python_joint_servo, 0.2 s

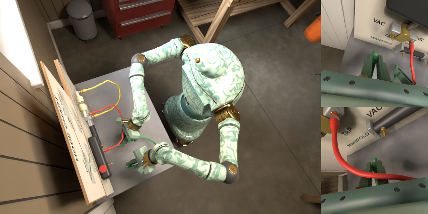R joints 115 0 -96 75 -142 68 79, 688 123 87, 67 32 -67, 1 -91 -42, 12. L joints 136 50 -107 99 -119 69 39, 691 252 174, 67 -12 -73, 1 -99 17, 12. Torso joints 155. Base. Camera 706 325 1134, -27 -27 -93, -89 43 13
right.servo_j([2.004, -0.001, -1.674, 1.308, -2.482, 1.188, 1.371])
right.gripper.move(0.012)
left.servo_j([2.379, 0.877, -1.871, 1.720, -2.074, 1.200, 0.677])
left.gripper.move(0.012)
torso.move(0.155)
base.move(0.000, 0.000, 0.000)

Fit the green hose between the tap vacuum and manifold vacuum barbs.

right.servo_j([1.989, 0.053, -1.662, 1.283, -2.449, 1.142, 1.307])
right.gripper.move(0.000)
left.servo_j([2.346, 0.778, -1.855, 1.637, -2.085, 1.188, 0.707])
left.gripper.move(0.000)
